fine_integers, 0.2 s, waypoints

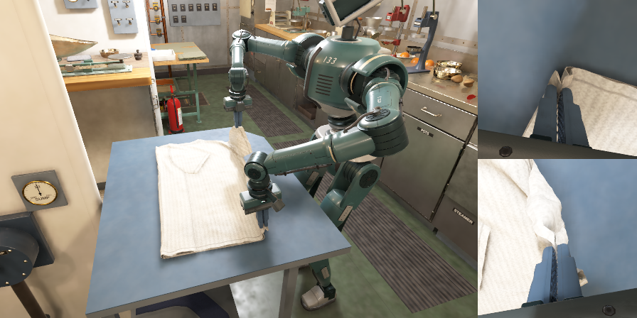R 366 -179 963, -1 0 -100, -100 0 1, 3. L 436 321 871, -11 -1 -99, 99 1 -11, 4. Base. Camera 689 920 1490, -24 -82 -52, -96 29 0
36568,-17862,96289,22121,-22202,-96,322,43592,32104,87075,-21614,-21749,1263,392,0,0,0

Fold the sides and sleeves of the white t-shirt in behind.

38593,-17943,97126,22124,-22204,-77,599,44152,32060,87208,-21515,-21557,1562,618,-2,0,0
